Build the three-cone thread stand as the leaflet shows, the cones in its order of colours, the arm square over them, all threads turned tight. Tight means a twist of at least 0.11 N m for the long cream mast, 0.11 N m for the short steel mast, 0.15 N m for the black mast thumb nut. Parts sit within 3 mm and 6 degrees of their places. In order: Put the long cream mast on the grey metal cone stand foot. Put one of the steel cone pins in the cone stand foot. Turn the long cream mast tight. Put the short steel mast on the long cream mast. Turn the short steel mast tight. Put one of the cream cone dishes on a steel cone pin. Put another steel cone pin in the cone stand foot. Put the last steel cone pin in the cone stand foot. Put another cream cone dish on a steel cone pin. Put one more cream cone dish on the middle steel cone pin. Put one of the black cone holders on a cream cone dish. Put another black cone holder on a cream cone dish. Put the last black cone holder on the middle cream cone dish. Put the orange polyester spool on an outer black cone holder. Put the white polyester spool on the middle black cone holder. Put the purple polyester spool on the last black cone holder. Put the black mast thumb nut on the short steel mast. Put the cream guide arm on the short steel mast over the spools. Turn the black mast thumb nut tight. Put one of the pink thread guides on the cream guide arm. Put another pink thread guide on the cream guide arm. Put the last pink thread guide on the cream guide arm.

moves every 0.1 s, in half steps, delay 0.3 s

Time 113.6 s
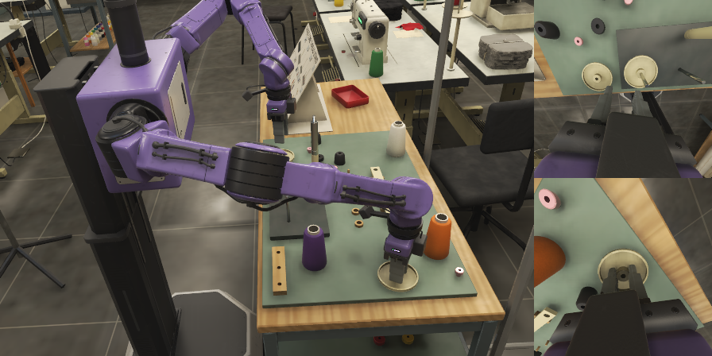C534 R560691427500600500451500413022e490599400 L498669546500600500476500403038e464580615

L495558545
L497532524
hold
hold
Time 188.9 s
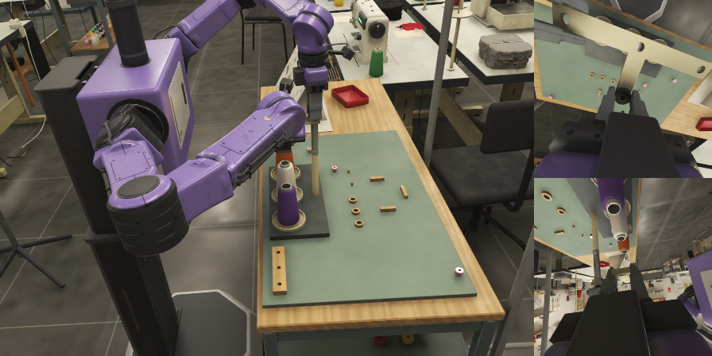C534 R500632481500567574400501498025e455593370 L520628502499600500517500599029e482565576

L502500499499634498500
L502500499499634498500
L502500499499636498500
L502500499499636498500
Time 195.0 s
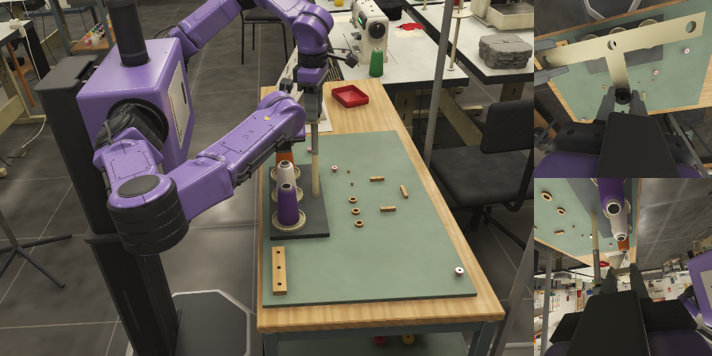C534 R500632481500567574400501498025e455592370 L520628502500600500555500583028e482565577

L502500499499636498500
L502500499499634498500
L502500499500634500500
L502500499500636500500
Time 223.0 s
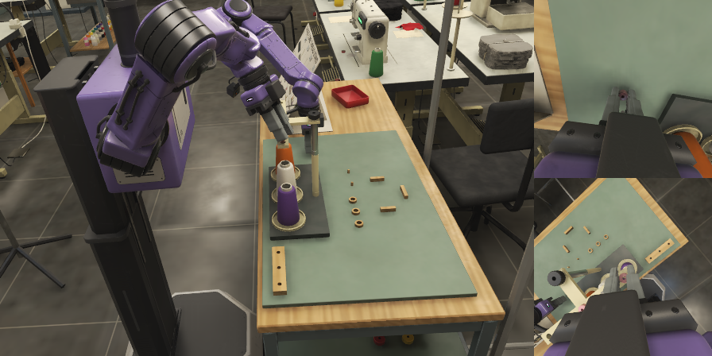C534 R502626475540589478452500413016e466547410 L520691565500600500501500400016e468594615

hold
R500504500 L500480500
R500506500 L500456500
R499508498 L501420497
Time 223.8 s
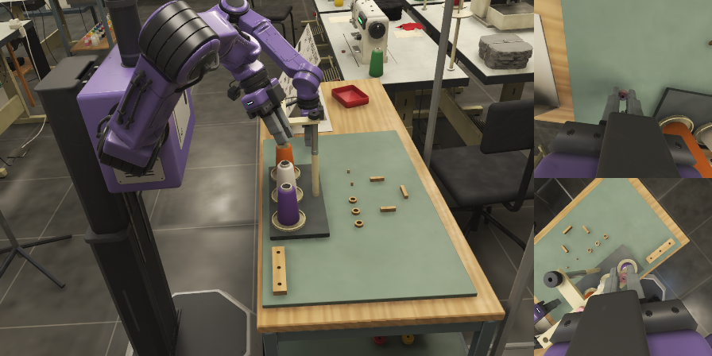C534 R502628475540589478451500413018e467548410 L520679564500600500501500400016e465589617

R500498500500500500503 L494386449
R500482500 L492392440
R497462499502500503540 L489396432
R489436491509500513500 L489398428
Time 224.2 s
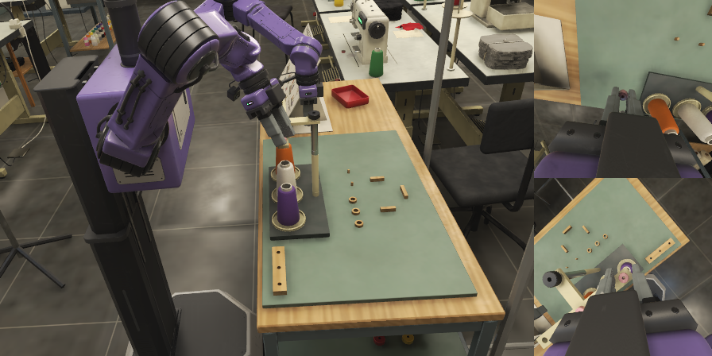C534 R502628475540589478451500413036e467548410 L519658558500600500501500400016e463581616

R477420477514500524529 L488398426
R462416459517500532500 L481402423e515460463
R454424447518500534500e462538414 L467410421
R456440450515500529500e472540427 L445428424
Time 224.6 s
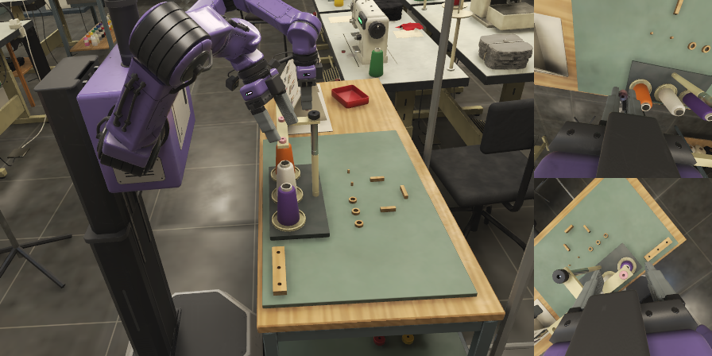C534 R500618473534592481451500413094e462548404 L518640546500600500501500400016e465572609

R467458462510500522500 L431446431
R481476479 L430468449
L443486467
R497498499 L464496483
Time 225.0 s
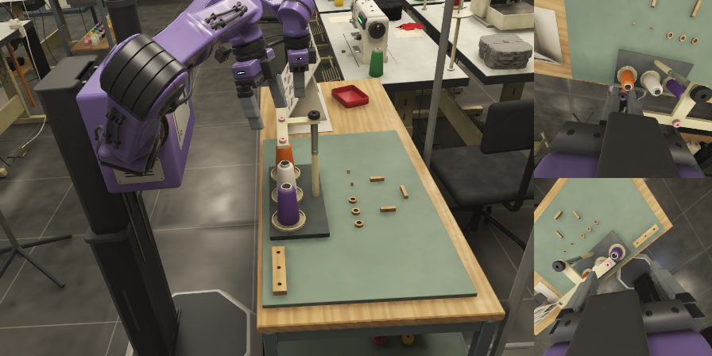C534 R493607465517598491452501412094e456554391 L509625532500600501501501400016e466566604

L485500493
hold
hold
hold
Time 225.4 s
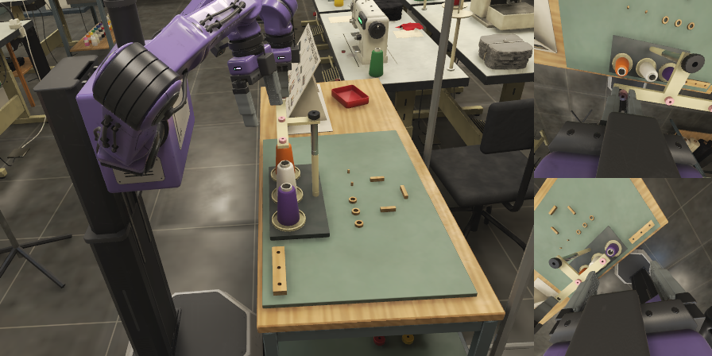C534 R492605464515598492452500412094e455555390 L502623527500600500501500400016e466564603

hold
hold
L492504506
L486506507
L484510509
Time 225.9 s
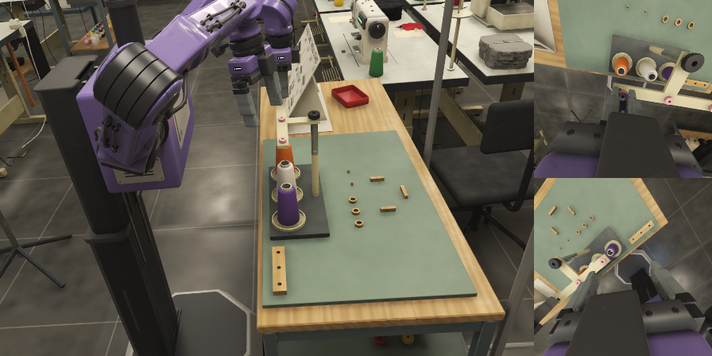C534 R492605464515598491452500413094e455555390 L502624527500600500501500400016e466564603

L492514506
L497516502
L500516500
L500514500
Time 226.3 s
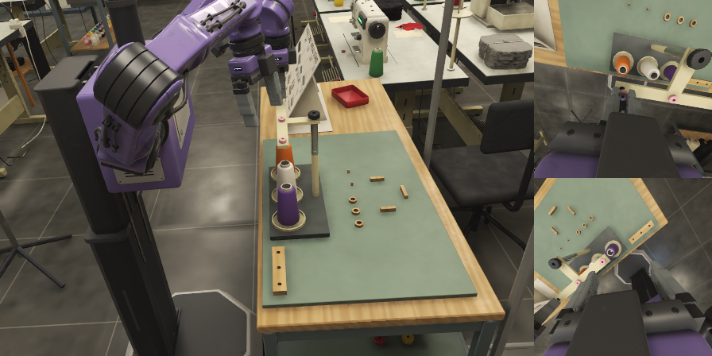C534 R492605464515598491452500413094e455555390 L500625528500600500501500400016e465565604

L500512500
L498508501
hold
hold
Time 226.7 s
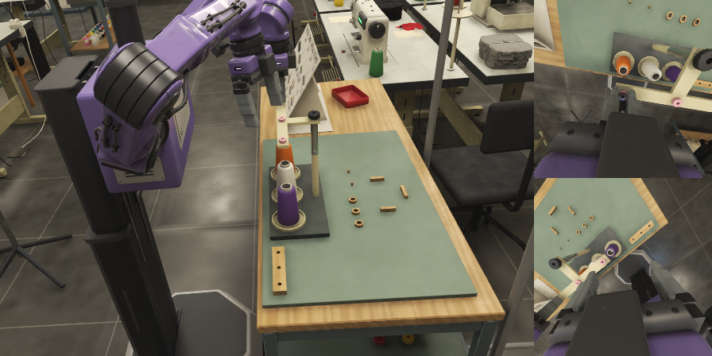C534 R492605464515598491452500413094e455555390 L500628528500600500501500400016e466566605

hold
L500502500
L500506500
L500506500
L500504500500500500516
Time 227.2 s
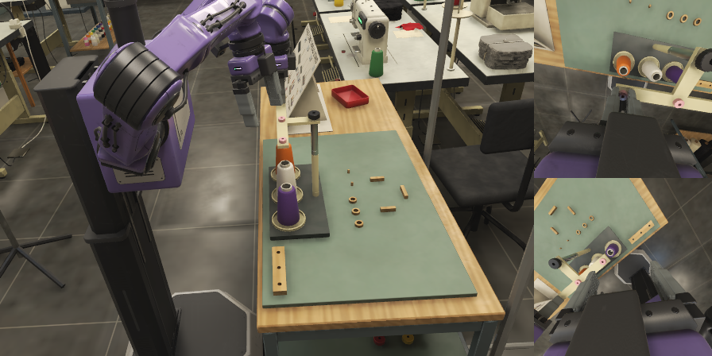C534 R492605464515598491452500413094e455555390 L500628528500600500501500400016e466566605

hold
hold
hold
L500498500500500500504
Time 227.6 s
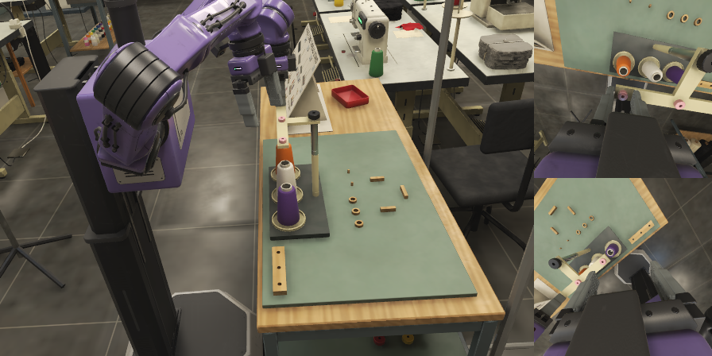C534 R492605464515598491452500413094e455555390 L500629528500600500501500400032e466566605

L500482500
L498460501499500498540
L491432511499500491500
L481414525500500483528
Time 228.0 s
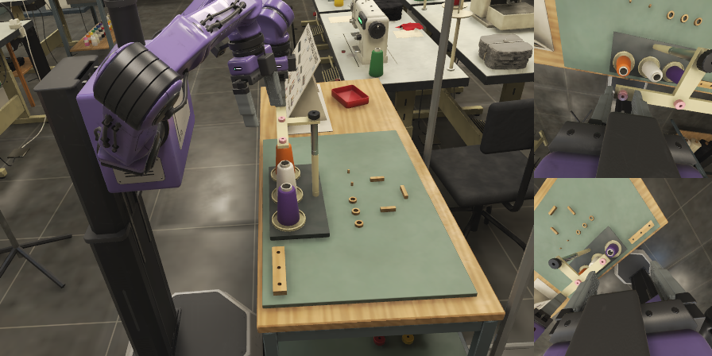C534 R492605464515598491452500413094e455555390 L500629528500600500501500400036e466566605

L468408542501500477500
L458416551501500477500
L461436549500498483500
L470454538499500488500
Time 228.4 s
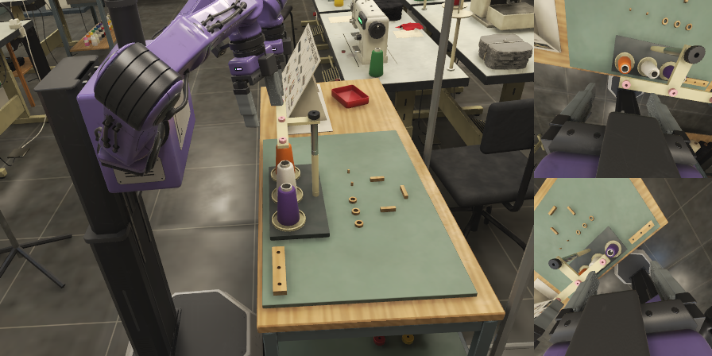C534 R492606464515598491452500413094e455555390 L497615532508600500501500400094e458563609

L485476520501500494500
hold
hold
L500500500
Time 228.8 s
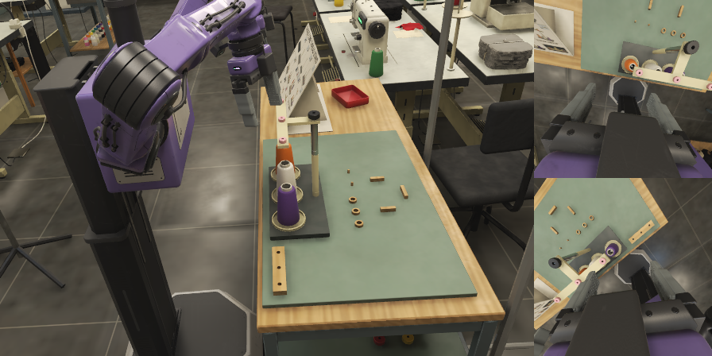C534 R492605464515598491452500413094e455555390 L491605539517598500501499400094e447564615

hold
hold
hold
hold
